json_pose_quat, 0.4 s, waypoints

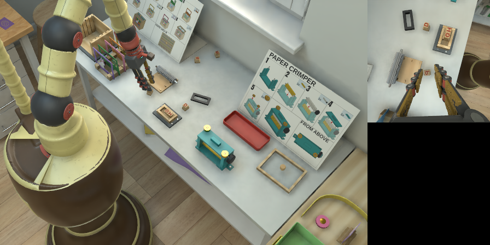R 467 179 827, 14 -27 -95, -88 -47 0, 34. Camera -84 -877 2254, 32 46 -83, 82 -57 0
{"arm": {"position": [0.467, 0.179, 0.827], "rotation": [0.081, 0.848, -0.507, 0.130], "gripper": 0.034}}

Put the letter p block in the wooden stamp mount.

{"arm": {"position": [0.467, 0.189, 0.815], "rotation": [0.074, 0.859, -0.489, 0.132]}}
